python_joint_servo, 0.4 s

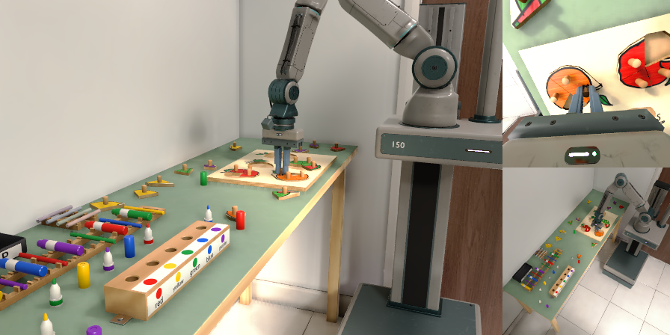R joints 86 45 24 122 -49 22 -17, 232 -379 32, 0 0 -100, -9 -100 0, 11. Torso joints 535. Base. Camera 1512 69 369, -89 -38 -24, -39 92 1
arm.servo_j([1.495, 0.788, 0.415, 2.127, -0.847, 0.392, -0.300])
arm.gripper.move(0.011)
torso.move(0.535)
base.move(0.000, 0.000, 0.000)

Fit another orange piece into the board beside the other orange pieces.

arm.servo_j([1.494, 0.793, 0.413, 2.123, -0.846, 0.393, -0.300])
arm.gripper.move(0.030)
